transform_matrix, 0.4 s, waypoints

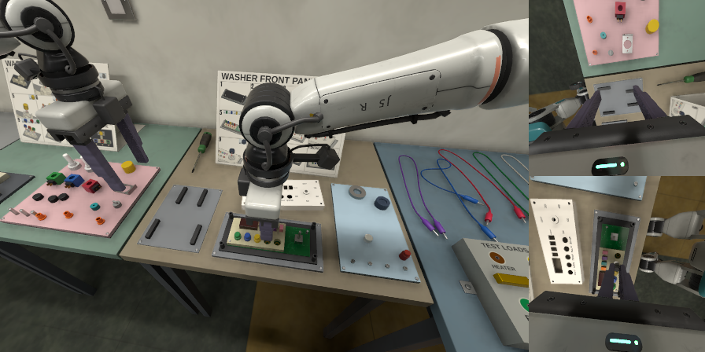R 375 7 70, 0 -1 -100, -100 10 0, 11. L 462 305 148, 0 0 -100, 99 -10 0, 77. Base. Camera 152 4 451, 71 3 -70, 4 -100 0
right matrix: -0.097 -0.995 -0.002 0.375 -0.995 0.097 -0.005 0.007 0.005 0.002 -1.000 0.070; gripper: 0.011
left matrix: 0.100 0.995 -0.002 0.462 0.995 -0.100 0.000 0.305 0.000 -0.002 -1.000 0.148; gripper: 0.077
base: 0.000 0.000 0.000

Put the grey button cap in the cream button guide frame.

right matrix: -0.096 -0.995 0.001 0.376 -0.995 0.096 0.001 0.006 -0.001 -0.001 -1.000 0.062; gripper: 0.009
left matrix: 0.100 0.995 -0.003 0.462 0.995 -0.100 -0.002 0.305 -0.002 -0.003 -1.000 0.148
